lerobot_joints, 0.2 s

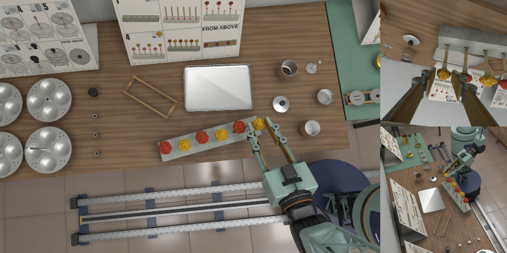R joints 12 46 140 65 -64 6, 556 -398 969, 14 -87 -48, 99 16 -1, 46. Torso joints 157. Base. Camera 788 -314 1807, -1 -13 -99, -99 10 0
{"j1.pos": 12.3, "j2.pos": 46.1, "j3.pos": 140.5, "j4.pos": 65.5, "j5.pos": -64.1, "j6.pos": 6.1, "grip.pos": 26, "t1.pos": 157.1, "forward.pos": 0.0, "left.pos": 0.0, "turn_left.pos": 0.0}

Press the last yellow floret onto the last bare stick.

{"j1.pos": 12.3, "j2.pos": 46.2, "j3.pos": 140.7, "j4.pos": 65.0, "j5.pos": -64.4, "j6.pos": 6.8, "grip.pos": 30, "t1.pos": 157.1, "forward.pos": 0.1, "left.pos": 0.0, "turn_left.pos": 0.0}
